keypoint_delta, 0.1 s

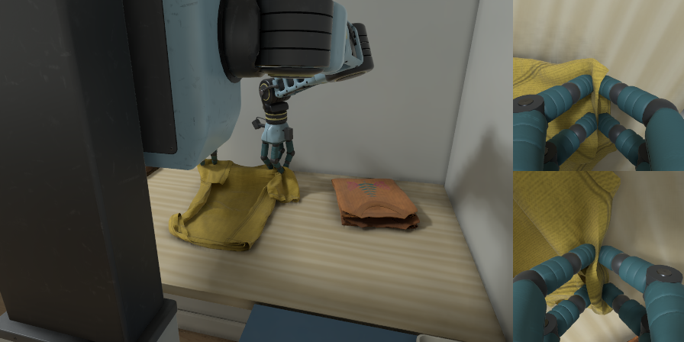R 55 396 1003, 4 100 4, 70 -5 71, 0, tips 20 -8 131, 19 6 132, -19 8 132, -19 -8 132. L -155 397 1073, -1 100 5, -8 -5 100, 0, tips 18 4 131, 19 -10 132, -19 -6 131, -19 5 131. Base. Camera 465, -1 38 93, 100 2 0

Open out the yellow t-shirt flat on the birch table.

R502504503499500499499500499t498530480i500458462m500456462r500544462 L500504502501499501501500501t500469478i500544464m500541464r500460465 B500500500
